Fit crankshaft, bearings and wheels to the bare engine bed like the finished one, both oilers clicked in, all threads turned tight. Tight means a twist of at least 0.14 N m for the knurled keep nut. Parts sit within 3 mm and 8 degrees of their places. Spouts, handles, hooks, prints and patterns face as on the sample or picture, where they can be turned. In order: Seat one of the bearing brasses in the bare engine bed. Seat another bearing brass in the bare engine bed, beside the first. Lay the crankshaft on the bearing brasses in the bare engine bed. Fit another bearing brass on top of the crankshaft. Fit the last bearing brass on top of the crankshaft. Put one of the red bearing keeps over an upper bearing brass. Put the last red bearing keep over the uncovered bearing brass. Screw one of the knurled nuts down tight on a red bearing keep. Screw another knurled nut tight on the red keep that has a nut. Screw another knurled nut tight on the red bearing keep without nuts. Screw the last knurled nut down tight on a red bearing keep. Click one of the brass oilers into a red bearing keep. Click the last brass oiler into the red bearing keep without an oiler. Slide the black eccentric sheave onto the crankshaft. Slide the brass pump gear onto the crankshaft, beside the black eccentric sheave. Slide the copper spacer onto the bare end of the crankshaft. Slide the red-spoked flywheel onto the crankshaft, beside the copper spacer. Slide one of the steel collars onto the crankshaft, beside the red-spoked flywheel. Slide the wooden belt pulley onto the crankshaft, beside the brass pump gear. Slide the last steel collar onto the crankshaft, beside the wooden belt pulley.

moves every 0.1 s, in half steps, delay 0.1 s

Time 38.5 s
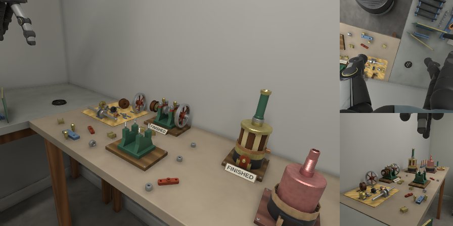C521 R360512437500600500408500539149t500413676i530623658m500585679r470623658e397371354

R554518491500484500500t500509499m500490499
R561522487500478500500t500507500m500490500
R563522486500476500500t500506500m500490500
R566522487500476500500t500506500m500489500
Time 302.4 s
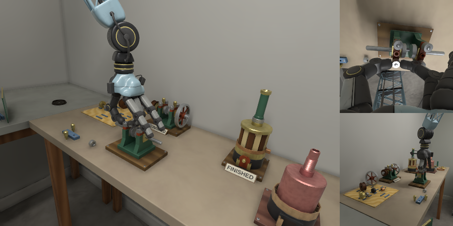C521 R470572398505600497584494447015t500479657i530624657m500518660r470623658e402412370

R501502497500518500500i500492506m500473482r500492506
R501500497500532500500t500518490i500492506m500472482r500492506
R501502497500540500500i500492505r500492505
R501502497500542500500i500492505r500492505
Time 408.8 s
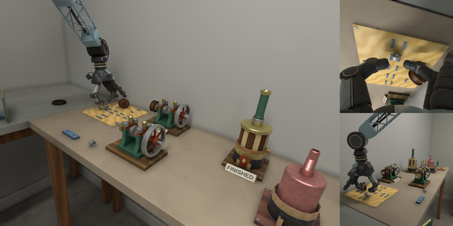C521 R423588495514599493543500590032t500471658i530622659m500526660r470624657e399453406

R504524498
R504530500
R503526501t500502500i500502498m500499501
R502518499t500505500m500495501
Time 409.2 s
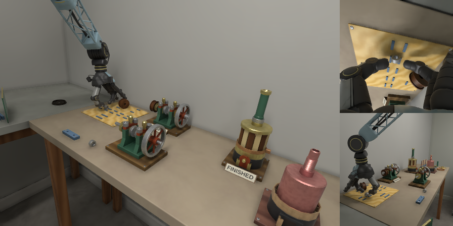C521 R423591494514599493543501590032t500471658i530622659m500526660r470624657e400455407

R499512498m500495500
R500506500t500504500i500503497m500495500
R500504500t500503500m500494500
Rt500503500
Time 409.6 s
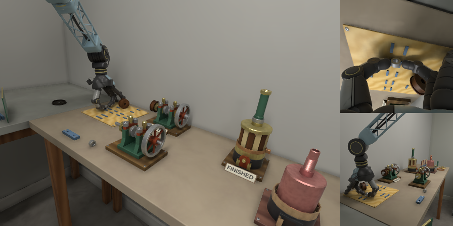C521 R423595494514599493543501590024t500474658i530621660m500522660r470624657e400457408

Rt500498500m500495500
Rt500500499m500498499
Rt500502498i500502498m500496497r500497503
Rt500505497i500498502m500494496r500493506
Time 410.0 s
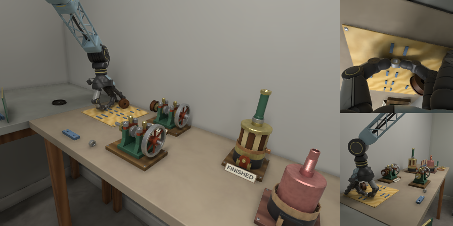C521 R424595495514599493543500590020t500475659i530621661m500518661r470624657e400457408

R500496500i500494505m500493497r500493506
R500494500t500505498i500492506m500493497r500492506
R499492498t500505498i500491506r500492506
R499488498i500493505r500492506
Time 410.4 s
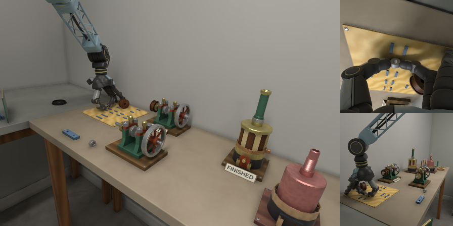C521 R424595495514599493543500590017t500476658i530616664m500517659r470617663e400457408

R500472500t500506498i500492505r500492505
R502452499i500492505r500492505
R502424499r500492505
R500404500i500494503r500492505
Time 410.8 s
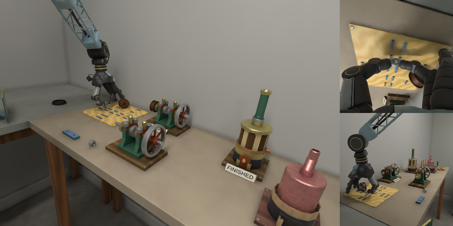C521 R423590495514599493543500590017t500476658i530608670m500517659r470608669e400453406

R500396500500500500500
R501394497500502500500i500496502
R509396488502512499500i500495502
R522402474504524500500
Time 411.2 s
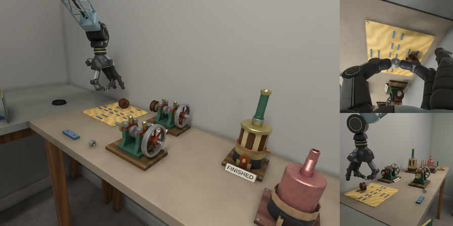C521 R424570495514599494543500590017t500477658i530601674m500517659r470600675e399442399

R540422451505538502500
R555444434506546503500i500497501
R565464422508552502500
R567474418508554502500
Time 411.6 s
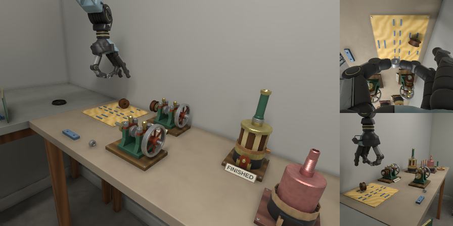C521 R431550485512599495565496576017t500477658i530596676m500517659r470599675e401428388

R568484416508558502500
R568490416506562503500
R568494416506564503500
R570496415506566503500
